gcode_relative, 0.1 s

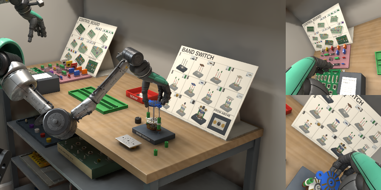R 266 -701 980, 1 -1 -100, 82 -57 2, 45, tips 16 16 124, 22 76 126, 4 76 126, -13 70 122, -28 72 109. L 506 -66 1127, 0 0 -100, -100 0 0, 96, tips 15 12 123, 21 -106 124, 4 -106 125, -13 -107 122, -28 -104 102. Base. Camera -1091 -1107 1525, 89 30 -34, 32 -95 1

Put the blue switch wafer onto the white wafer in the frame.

T1 G91 G1 X0.0 Y0.0 Z-0.9 A0.0 B0.0 C0.0 S30.2
